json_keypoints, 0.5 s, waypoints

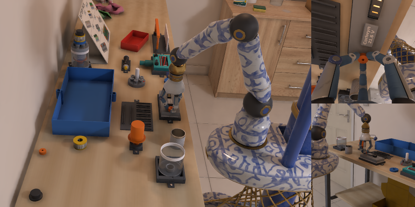R 372 -153 57, 1 0 -100, -96 29 -1, 20, tips 0 -18 146, 15 9 146, -16 9 147. Base. Camera 574 1213 994, -8 -83 -56, -100 3 9
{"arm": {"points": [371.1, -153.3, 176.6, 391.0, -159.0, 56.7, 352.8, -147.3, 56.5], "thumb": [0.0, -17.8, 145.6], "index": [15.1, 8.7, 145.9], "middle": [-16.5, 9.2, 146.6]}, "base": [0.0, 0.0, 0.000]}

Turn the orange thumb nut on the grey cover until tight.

{"arm": {"points": [370.9, -152.6, 177.7, 395.1, -152.2, 57.9, 348.8, -154.7, 57.6], "thumb": [0.0, -20.7, 146.1], "index": [18.6, 10.5, 146.4], "middle": [-19.3, 10.8, 147.0]}, "base": [0.0, 0.1, 0.000]}
